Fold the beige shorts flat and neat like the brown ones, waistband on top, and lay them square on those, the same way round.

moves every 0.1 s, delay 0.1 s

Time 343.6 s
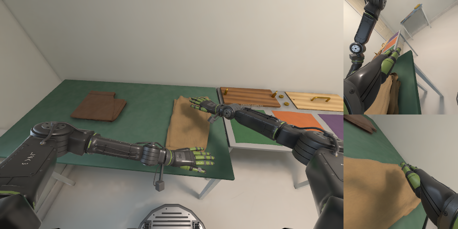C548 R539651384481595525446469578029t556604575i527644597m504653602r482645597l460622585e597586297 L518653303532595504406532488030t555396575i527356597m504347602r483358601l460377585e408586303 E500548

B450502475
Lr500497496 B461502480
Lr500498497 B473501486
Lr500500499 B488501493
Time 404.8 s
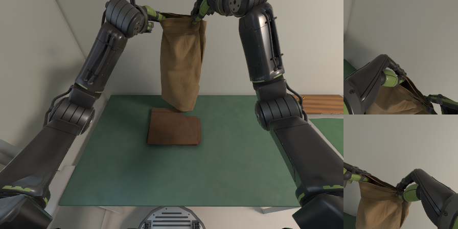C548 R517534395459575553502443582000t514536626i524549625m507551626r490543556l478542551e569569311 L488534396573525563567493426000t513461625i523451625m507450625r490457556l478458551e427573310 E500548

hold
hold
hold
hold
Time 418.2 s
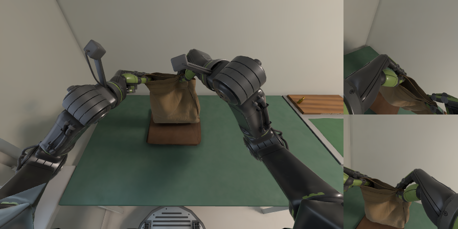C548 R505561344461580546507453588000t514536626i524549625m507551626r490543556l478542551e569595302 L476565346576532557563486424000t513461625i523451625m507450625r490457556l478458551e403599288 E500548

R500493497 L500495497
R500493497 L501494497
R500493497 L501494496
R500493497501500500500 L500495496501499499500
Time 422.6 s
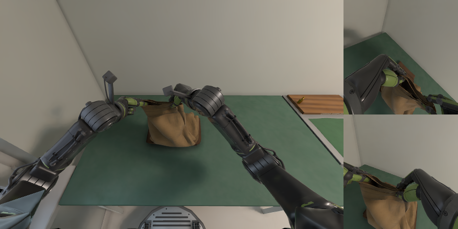C548 R497597350459589521502477597000t514536626i524548625m507551626r490543556l478542551e570610290 L468597350571549550568466436000t514461625i523451625m507450625r490457556l478458551e397607275 E500548

R499510513496500501500 L499508512496499500500
R500510514496499500500 L499509513496500500500
R500509514496499500500 L499509513496500500500e502496507
R500508514496500500500 L499507513496499500500
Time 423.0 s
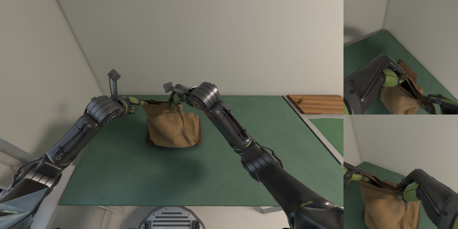C548 R496602356458590515501484599000t514536626i524548625m507551626r490543556l478542551e569609291 L468602355571552547569462438000t514461625i523451625m507450625r490457556l478458551e399607277 E500548

R500506512497500500500 L499506512496499500500
R500504509498500500500 L500504509497499500500m498515491
R501503507498500500500 L501503506
L501501502
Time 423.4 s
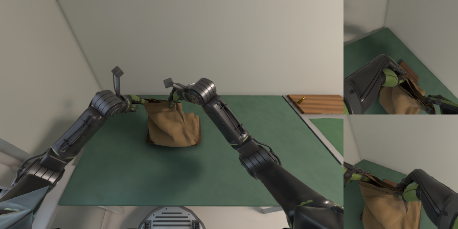C548 R496605361458590510500489599000t514536626i524548625m507551626r490543556l478542551e567608292 L467605360571554545570458441000t513461625i523451625m506450625r490457556l478458551e401605280 E500548

hold
hold
hold
hold
hold
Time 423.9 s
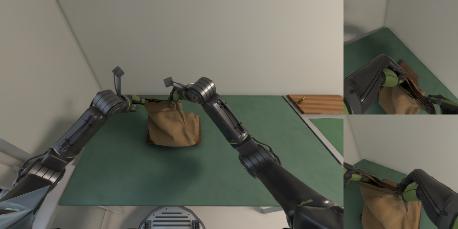C548 R496605361458590510500489599000t514536626i524548625m507551626r490543556l478542551e567608293 L467605361571554545570459441000t513461625i523451625m505450625r490457556l478458551e401606280 E500548

hold
R501500501 L500500501499500500500
R501502503499500500500 L500502503498500500500
R500504505 L501504505498500500500
R500506507498500500500 L501506507497500500500
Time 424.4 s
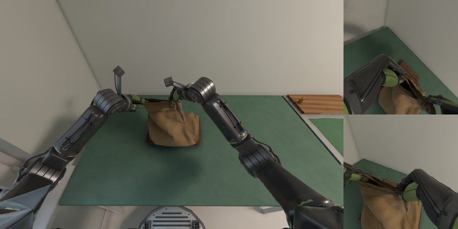C548 R496606363458590509500490600000t514536626i524548625m507551626r490543556l478542551e567608293 L467606362570555544570457442000t513461625i523451625m505450625r490457556l478458551e401605280 E500548

R501508509498500500500 L501507509496500500500
R501508510498500501500 L501508510496500500500
R500509509498499501500 L501508509496500500500
R500509509497499500500 L500508509497500500500
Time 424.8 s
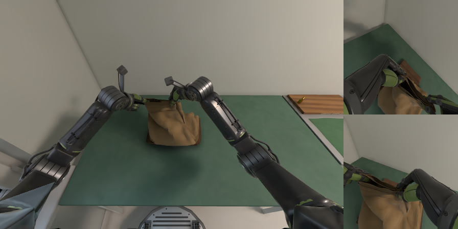C548 R496610367458590506500493600000t514536626i524548625m507551626r490543556l478542551e566607293 L467611366571558541570454445000t513461625i523451625m505450625r490457556l478458551e404605282 E500548

R501508509498500500500e499495504 L500508510497500500500
R501508509498500500500e504492506 L500508510496500500500
R501509509498500500500e506490507 L500508509496500501500
R502510510497501500500e502492506 L501509509496500501500
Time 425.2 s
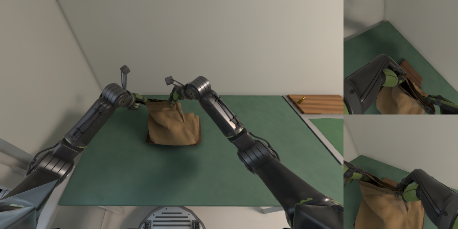C548 R496615371458591502499497600000t514536626i524548625m507551626r490543556l478542551e566605295 L467615371571560537570451447000t513461625i523451625m505450625r490457556l478458551e406605285 E500548

R502509510 L501509509496500500500
R500509508498500501500 L500509509496500500500
R500508508498499500500 L500509509497500500500
R500508509498500500500 L500508509497500500500
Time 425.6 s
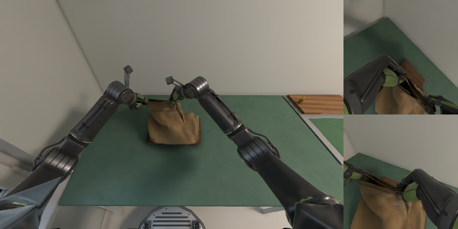C548 R496619375458591499500501600000t514536626i524548625m507551626r490543556l478542551e565603297 L467620375570563534570448451000t513461625i523451625m505450625r490457556l478458551e409604288 E500548

R501509509497500500500 L500508509496500500500
R501510509 L500509509496500500500
R501509509499500500500 L501510509496500500500
R501509509499500500500 L501509509497500500500
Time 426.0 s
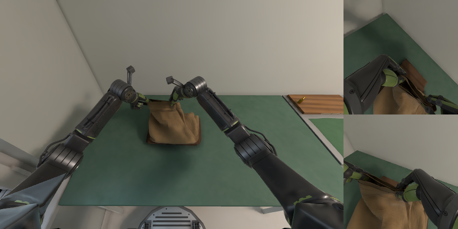C548 R496624380458591495499505600000t514536626i524548625m507551626r490543556l478542551e563601298 L467624379571564530569445453000t513461625i523451625m505450625r490457556l478458551e412603290 E500548

R501509509499500500500 L500508508497500500500
R501509508 L500509508497499500500
R500509508 L500509509497499500500
R501510508 L501509508497500500500
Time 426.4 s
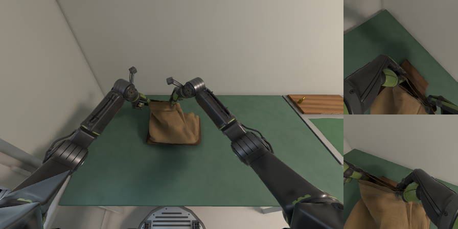C548 R496629384458590494499506600000t514536626i524548625m507551626r490543556l478542551e560600300 L467629383571566527570443457000t513461625i523451625m505450625r490457556l478458551e416602293 E500548

R501510508499500500500 L501509508497500500500
R501509508 L500510508497500500500
R501509508 L500509508497500500500
R501510508499501500500 L500509508497500501500
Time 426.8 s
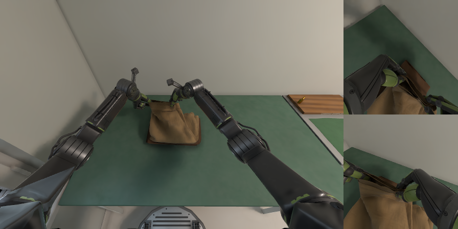C548 R496634388458590493499507600000t514536626i524548625m507551626r490543556l478542551e557599301 L467634387571567523569441459000t513461625i523451625m505450625r490457556l478458551e420600296 E500548

R501509507 L501508508497500501500
R501507506 L501507506497500500500
R501505504 L501506504
R501503502 L500503503499499500500
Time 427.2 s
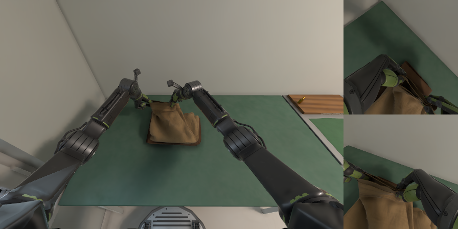C548 R496638391458590492499508600000t514536626i524548625m507551626r490543556l478542551e553596302 L468638391571568520569439462000t513461625i523451625m505450625r490457556l478458551e424598299 E500548

R501501501
L501499499
hold
hold
hold
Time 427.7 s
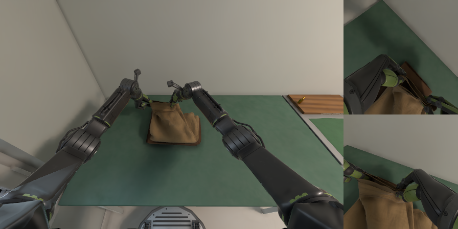C548 R496639392458590492500508600000t514536626i524548625m507551626r490543556l478542551e552596303 L468639392570568520570439463000t513461625i523451625m505450625r490457556l478458551e425597300 E500548

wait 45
R501500498 L501500499499501500500
R502501498499500500500 L501501499
R503503499 L502502500499500500500
R504503500 L503503500498500500500
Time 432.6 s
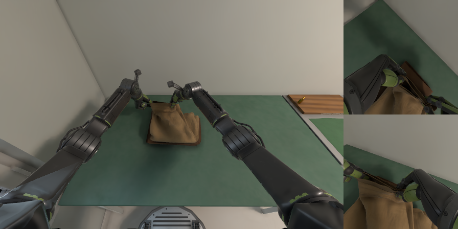C548 R497640392458590492500509600000t514536626i524548625m507551626r490543556l478542551e552596303 L468640392571568519570438463000t513461625i523451625m505450625r490457556l478458551e426597300 E500548

R504504500499500500500 L504504500498500500500
R505506499 L504505500498500500500
R505505499499500500500 L504506500497500500500
R505506499 L504505499497500500500
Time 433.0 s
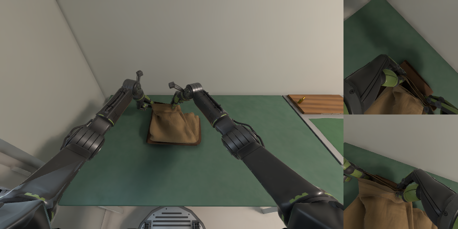C548 R498643393458590490500510599000t514536626i524548625m507551626r490543556l478542551e552596303 L469643392571569516569437465000t513461625i523451625m505450625r490457556l478458551e429595301 E500548

R504505499499500500500 L504504499498500500500
R504504499 L503504500498500500500
R503502499499500500500 L502503500
R503502499 L502501499499500500500
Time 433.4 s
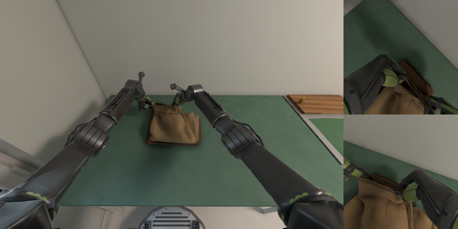C548 R500645393458590489500512599000t514536626i524548625m507551626r490543556l478542551e551595303 L471645393571569514569436467000t513461625i523451625m505450625r490457556l478458551e432594303 E500548

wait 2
L500499498
hold
Ri494485493m498483490 Lt506466483i495516492
Rt504524490i497494497m499493494r500499502l500499501 Lt504476490i498508497m500507495r500501502l500501501
Rt502501497i501514502m500511499r500499503l501498505 Lt502498497i500493500m501493499r500501504l501501503
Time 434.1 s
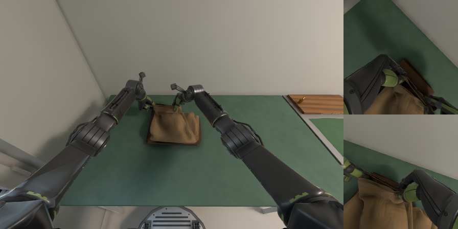C548 R500646393458590488500513599000t514536626i524548625m506551626r490543556l478542551e551595303 L471646393571569513569436468000t513461625i524451625m505450625r490457556l478458551e433593303 E500548

Rt501485499i500521501m500524501r500498508l500499505 Lt501513499i500482500m501483500r500503507l501503506
Rt501479500i501523500m499521500r500499505l501499507 Lt501517499i500483499m500483500r500502507l501502507
Ri499517498m500513499l501499504 Lt500516501i499486499m500487501
Rt500493500i499508499m500504499r500500502l501499503 Lt500506501i499494500m500496501l500500502
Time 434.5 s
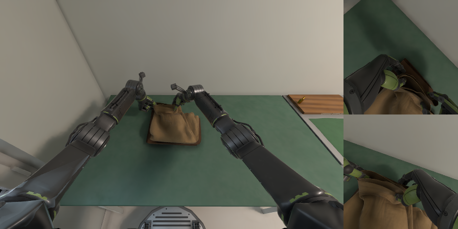C548 R500646393458590488500513599030t515525624i525568626m506572626r490540563l478540557e551595303 L471646393571569513569436468020t515470624i524436625m506435625r490460563l479461557e433593303 E500548

Rt500497500i499502500 Li500499500r500500502l500500501
Rr500500502 Lt500499500m500501500
Rr500500502
Rt500500499
hold
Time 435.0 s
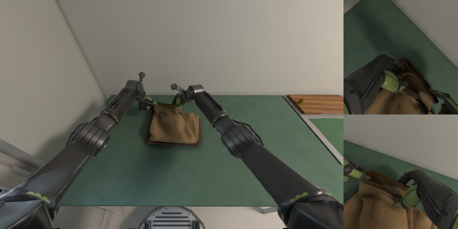C548 R500646393458590488500513599043t515517624i524575625m506575625r490540566l479539560e551595303 L471646393571569513569436468030t515475624i524431625m506431625r490460566l479461559e433593303 E500548

Rt500501500
R500499499 L500498499
R500499500501500500500t500503500i500498500m500498500 L500498500
R500498501502500500500t500507499i500496499m500496499r500500497l500500498 L500499501
R501499501l501500497 L500499501
